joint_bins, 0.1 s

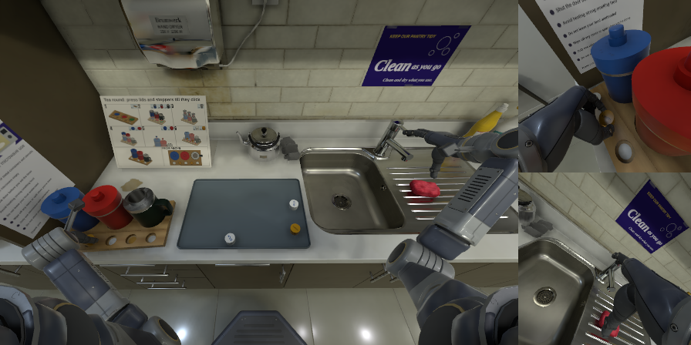R joints 41 47 3 84 30 -92 -34, 540 -484 223, 21 0 -98, 98 1 21, 96, tips -12 -11 117, 26 138 102, 4 140 113, -16 134 108, -36 121 88. L joints 44 8 9 101 -6 -67 38, 361 548 36, 34 -4 -94, -10 -99 0, 13, tips 15 -28 124, 15 -67 125, 6 -45 62, -10 -43 55, -22 -42 51. Torso joints 692. Base. Head 0 49. Camera 111 0 650, 66 0 -75, 0 -100 0

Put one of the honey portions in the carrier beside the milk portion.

128 128 128 128 128 128 128 255 128 128 128 128 128 128 128 128 128 128 128 128 128 128 128 128 128 128 128 128 128 128 1 128 134 129 127 124 129 128 128 128 128 128 128 128 128 128 128 128 128 128 128 128
